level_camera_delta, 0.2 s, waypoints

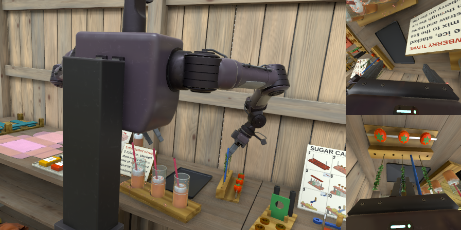R 293 402 1187, -49 87 9, -20 -1 -98, 11. L -59 385 1263, 57 82 -7, -47 39 79, 110. Base. Camera 570, 1 19 98, 100 -7 0

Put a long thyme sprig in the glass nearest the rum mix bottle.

R500476500500500500499 L500500500 B500500500
